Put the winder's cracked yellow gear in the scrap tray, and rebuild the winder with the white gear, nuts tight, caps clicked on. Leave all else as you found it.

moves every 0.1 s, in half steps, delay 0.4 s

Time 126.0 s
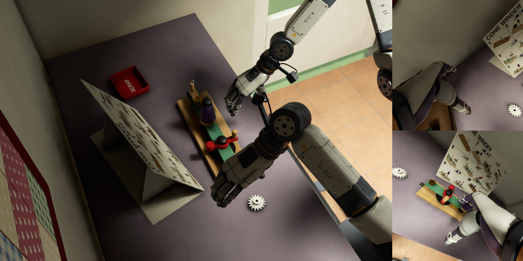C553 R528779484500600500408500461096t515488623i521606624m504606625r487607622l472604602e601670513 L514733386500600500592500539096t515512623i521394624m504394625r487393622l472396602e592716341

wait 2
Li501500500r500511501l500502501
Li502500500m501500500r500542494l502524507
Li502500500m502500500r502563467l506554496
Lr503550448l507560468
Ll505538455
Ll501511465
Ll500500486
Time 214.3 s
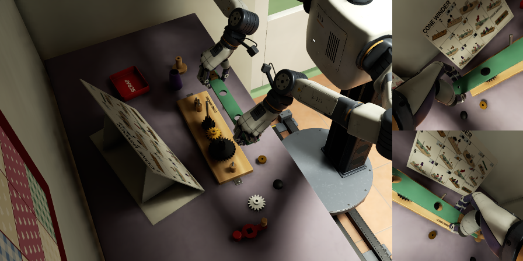C553 R505779509500600500408500461037t515520624i524572626m506572625r490543556l478542551e498730598 L530779452500600500592500539037t515480624i524429625m506429625r490458556l478458551e602707398

R512588505 L512588505e474564495
R505574503 L505574503e483566493
R502552499 L502552499e489546497
R500528500 L499528498e494524500
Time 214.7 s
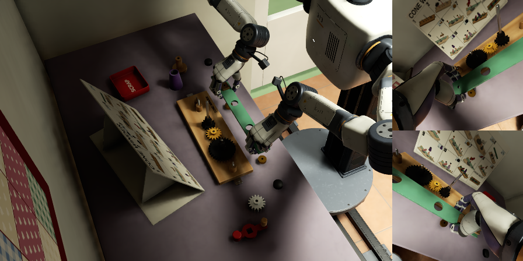C553 R512797512500600500408500461037t515520624i524572626m506572625r490543556l478542551e498740596 L537798455500600500592500539037t515480624i524429625m506429625r490458556l478458551e596717396

R501510502 L500510500
hold
hold
hold
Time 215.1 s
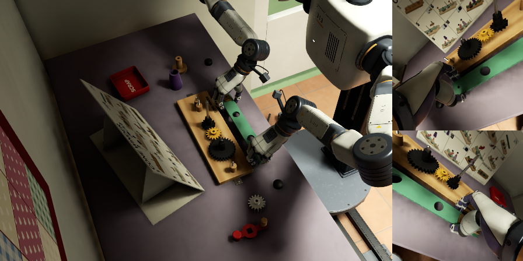C553 R513809512500600500408500461037t515520624i524572626m506572625r490543556l478542551e498747596 L537809455500600500592500539037t515480624i524429625m506429625r490458556l478458551e594727396

R500502500t501511498i500494499m500495499 Lt501488498i499506499m500506498
Rt500501500i500500501m500499500 L500500500t500499500i500501500m500501500
Rt500498500i500502500m500502500 Lt500502500i500498500m500498500
Rt500496500i500504500m500504500 Lt500504500i500496500m500496500
Rt500491500i500510499m500510500r500499502l500499501 Lt500509500i500489500m500488500r500501502l500501501
Rr500497503l500500503 Lt500512500i500486500m500486500r500502506l501503503
R500500500498502501500t500496500i500505500m500505500r500498506l500499504 Lt500508500i500490500m500490500r500501505l501502505
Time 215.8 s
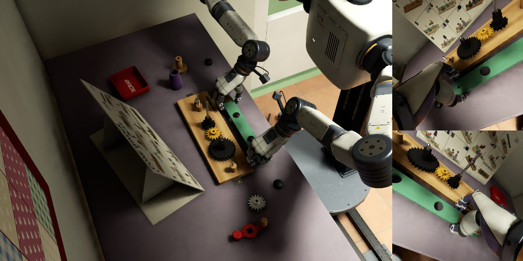C553 R513809513500600500408500461040t515519625i524573626m506573625r490543556l478542551e498747596 L537810455500600500592500539040t515483625i524428625m506428626r490458556l478458551e593727396

Ri500501500m500504500r500499504 Lt500503500m500492500
R498500499500500500500l501498505 Li500496500m500493500r500500502
Rr500500502l501498503 Lt500499500m500493500r500500502l500500502
Rm500503500r500500502l501499503 Li500496500m500492501r500500502
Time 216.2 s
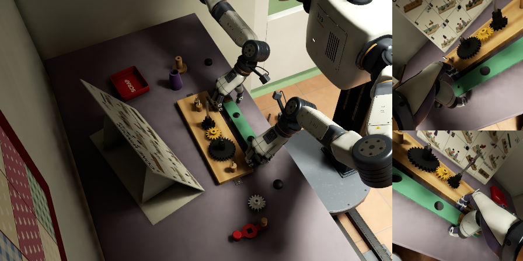C553 R513810513500600500408500461056t515511625i524583625m506581625r490540559l478541554e498748596 L538809455500600500592500539061t515493625i524417626m506418625r490460560l478461554e594727396

Rr500500502 Li500495500r500500502l500500502
R498490499r500500502 L495490497m500492501r500500502
R498472499r500500502l500500501 L495470497i500495499m500491500r500500502l501500502
R499450502r500500502e497468505 L495466497r500500502
R496432507m500499500e498452513 L500478500i500499500m500501500
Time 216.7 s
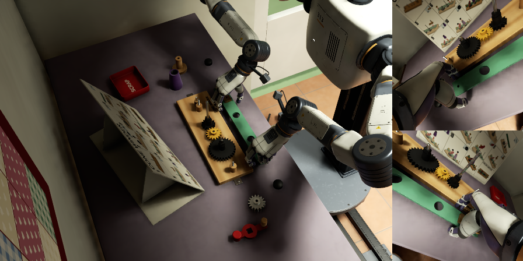C553 R513809513500600500408500461056t515511625i524583625m506582625r490540563l479539559e498747596 L538809455500600500592500539062t515493625i524416626m506417625r490459563l478461557e594727396

R485426519 L492476507i500502500m500505500
R468428539 L470452519e476464516
R453436558m500499500 L446438535i500502500e451448532
R444448571 L427442549m500501500
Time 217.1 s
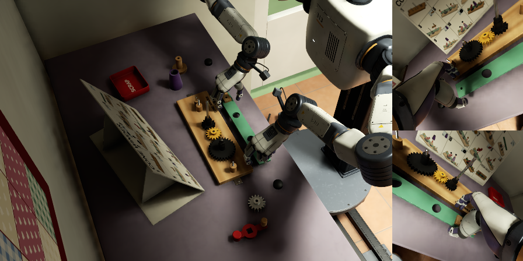C553 R513802513500600500408500461057t515511625i524583625m506584625r490540566l479539560e498741597 L537804455500600500592500539069t515493625i524411625m506408625r490459566l479461559e595725395

R441458574 L417458557
R438464577 L409472559500498500500
R436470578 L407490560e415492565
R434476579 L407508560e418504569
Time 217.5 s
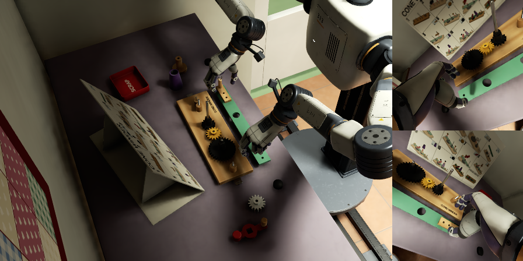C553 R505788522500600500408500461057t515511625i524583625m506583625r490540566l479539560e504733614 L530795460500600500592500539065t515493624i524413625m506413625r490459566l479461559e586716401

R442480572 L420528552e430520559
R453486560 L440548537e445534546
R468490539 L465558521
R486496517 L487554506
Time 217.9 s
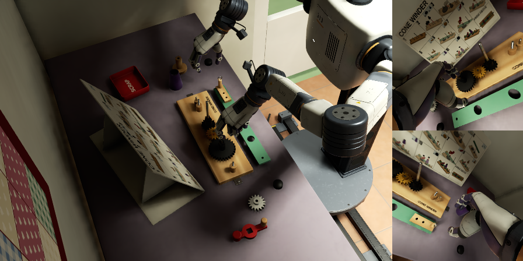C553 R492780538500600500408500461057t515511625i524583625m506582625r490540566l479539560e517733634 L510790472500600500592500540065t515493624i524413625m506413625r490459566l479461559e569715414

L498546499
R499500498500500500500 L501538498
L502526499
L500512500500498500500
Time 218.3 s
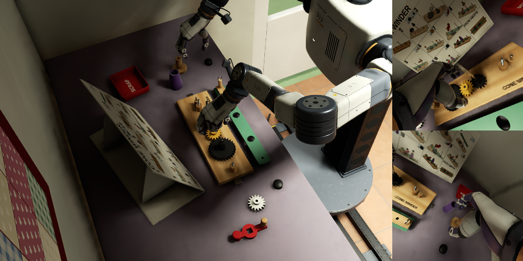C553 R483778549500600500408500461057t515511625i524583625m506582625r490540566l479539560e524733641 L499800479501600500592500540065t515493624i524413625m506413625r490459566l479461559e560722421

L500504500
hold
hold
Lt500496500i500505500m500505500
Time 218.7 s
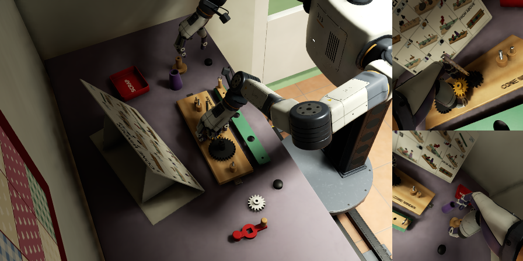C553 R483778549500600500408500461057t515511625i524583625m506582625r490540566l479539560e524733641 L499807479500600500592500540065t515493624i524413625m506413625r490459566l479461559e559726421

hold
Lt500496500i500505500m500505500
Lt500496500i500505500m500505500
Lt500496500i500505500m500505500
Lt500496500i500505500m500505500
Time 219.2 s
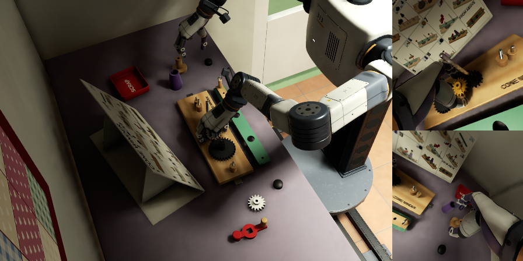C553 R483778549500600500408500461057t515511625i524583625m506582625r490540566l479539560e524733641 L499807479500600500591500540058t515490625i524417625m506417625r490459566l479461559e559726421

Lt500496500i500500501m500505500
Lt500496500i500499500m500505500
Li500503499m500501499
Lt501490499i499506499m500504499r500500498l500500498
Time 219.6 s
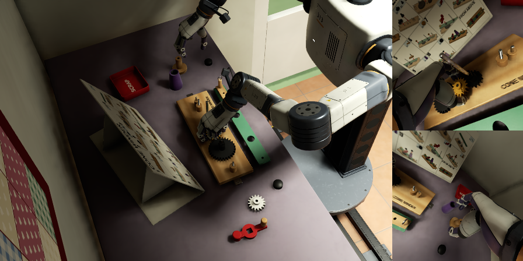C553 R483778549500600500408500461057t515511625i524583625m506582625r490540566l479539560e524733641 L499807479500600500591500540050t515486625i524422625m506422625r490459566l479461559e559726421

Lt501483497i499509499m500507498r500500497
Lt501483497l501500497
Lt501482497i499511499m500509498r500500497
Lr500500497l501499497
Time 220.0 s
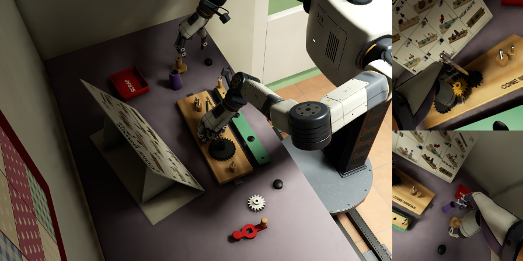C553 R483778549500600500408500461057t515511625i524583625m506582625r490540566l479539560e524733641 L499807479500600500591500540047t515485625i524422625m506424625r490459566l479461559e559726421

Lr500500497
Lr500500497l500500498
Lr500500497l500500498
hold
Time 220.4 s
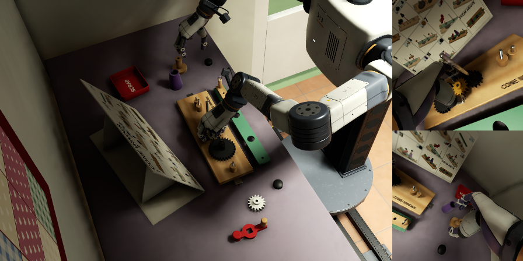C553 R483778549500600500408500461057t515511625i524583625m506582625r490540566l479539560e524733641 L499807479500600500591500540044t515483624i524423626m506426625r490460562l479461556e559726421

hold
Lr499499498l500499499
hold
hold
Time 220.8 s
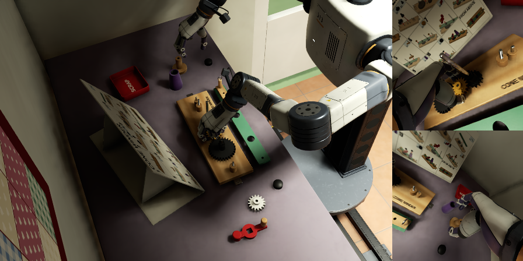C553 R483778549500600500408500461057t515511625i524583625m506582625r490540566l479539560e524733641 L499807479500600500591500540044t515483624i524423626m506426625r491460558l479460553e559726421

L500490500r500499499l500499499
L500476500e504480499
L502460501e508468498
L509452503e510468497
L528454508e513470494
L550466514e513472494
